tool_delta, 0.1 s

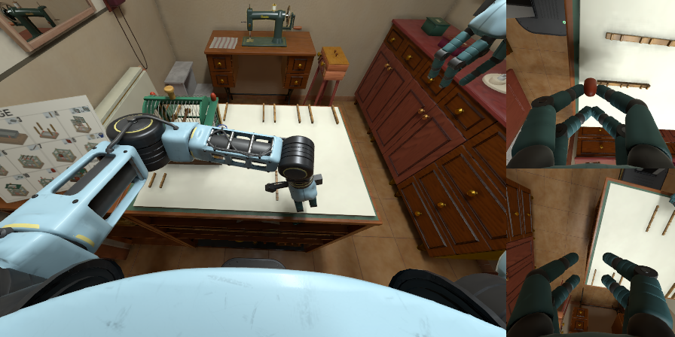R 452 212 387, 0 100 0, -99 0 -16, 32, tips 19 -24 131, 19 24 131, -19 24 131, -19 -24 131. L 154 477 200, 32 95 3, -5 -1 100, 12, tips 18 13 130, 19 -15 131, -19 -4 131, -19 7 131. Base. Head 2 57. Camera 562, 0 84 54, 100 0 0

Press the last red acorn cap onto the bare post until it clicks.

R500500500500500500501i500501500m500500500r500501500 L526536445501512510488t500493498i500513495m500514493r500487494 B500500500 E499500
